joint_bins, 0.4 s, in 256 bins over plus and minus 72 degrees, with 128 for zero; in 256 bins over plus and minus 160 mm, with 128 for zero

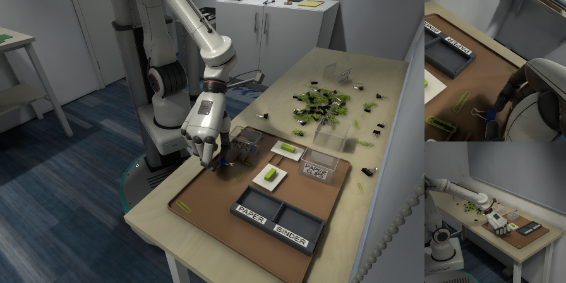R joints -11 -17 140 -61 51 89, 483 -19 17, 15 9 -99, 55 -84 1, 7, tips 24 45 154, 26 86 156, 9 61 92, -14 58 83, -30 58 75. Torso joints 257. Camera 941 -272 507, -70 36 -62, 48 88 -3

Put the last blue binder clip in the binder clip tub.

115 118 121 130 151 114 0 128 128 128 128 128 128 128 130 127 128 129 127 128 128 127 128
